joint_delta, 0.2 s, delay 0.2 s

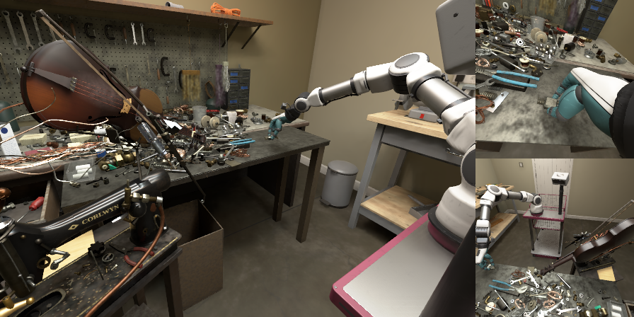R joints 42 67 55 77 -73 25 55, 1062 -201 188, 8 34 -94, 97 -26 -1, 9, tips 15 31 124, 16 65 125, 7 45 63, -10 43 56. Camera 238 548 556, 76 -51 -41, -54 -84 3

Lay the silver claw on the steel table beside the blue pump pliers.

R485544474462492472482491t504537482i507463481m500500500r500499500
